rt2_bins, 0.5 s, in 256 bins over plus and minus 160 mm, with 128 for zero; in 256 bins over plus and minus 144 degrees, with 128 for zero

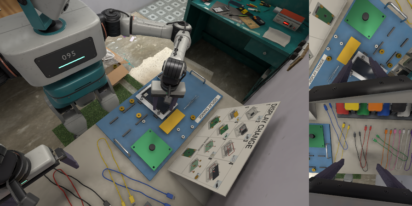R 460 -241 1060, 0 0 -100, 0 -100 0, 128. L 440 229 952, -1 -1 -100, -64 -77 1, 66. Base. Camera 661 -81 1598, -35 39 -85, 65 76 8

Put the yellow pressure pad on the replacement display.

0 128 128 128 128 128 128 0 177 105 94 128 128 94 124 128 128 128
